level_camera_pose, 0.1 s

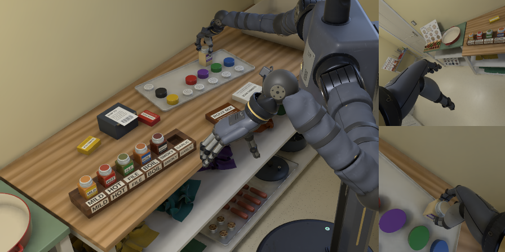R -1 1166 2085, 0 100 0, -70 0 71, 42, tips 16 17 124, 23 74 125, 6 74 125, -10 40 63, -21 39 56. L 48 774 888, 0 100 0, 100 0 -2, 96, tips 15 12 123, 21 -106 124, 4 -106 125, -13 -107 122, -28 -104 102. Base. Camera 1238, -4 61 79, 100 6 0
R500792771500600500430500571042t500500500i500500500m500500500r500500500l500500500 L512694472500600500600500498096t500500500i500500500m500500500r500500500l500500500 B500500500

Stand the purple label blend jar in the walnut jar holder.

R499786766500600500430500571027t502529492i499485496m500484495r500500498l500500498
